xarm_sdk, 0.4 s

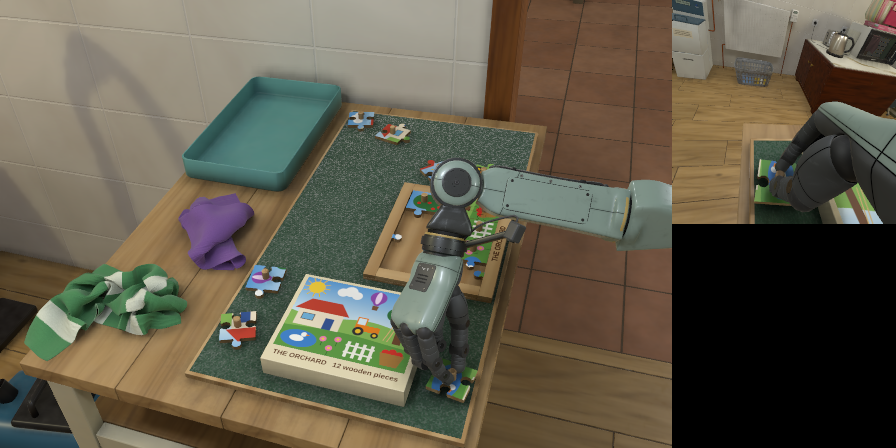R 268 368 870, -36 -5 -93, -12 99 0, 0, tips 19 42 148, 22 68 150, 8 53 83, -13 48 73. Camera -191 860 1674, 64 -44 -62, -60 -80 -6
arm.set_servo_cartesian([268.2, 367.8, 870.3, -179.8, -21.3, -173.3])
arm.set_gripper_position(0)
arm.move_thumb(19.4, 42.4, 148.1)
arm.move_index(21.6, 68.5, 149.9)
arm.move_middle(8.0, 52.5, 82.5)
arm.move_ring(-13.4, 48.1, 73.3)

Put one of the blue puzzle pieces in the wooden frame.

arm.set_servo_cartesian([297.5, 372.3, 914.7, -179.8, -21.2, -192.6])
arm.move_thumb(20.4, 51.2, 145.6)
arm.move_index(22.6, 60.1, 147.3)
arm.move_middle(8.0, 52.6, 77.0)
arm.move_ring(-13.4, 50.0, 68.4)
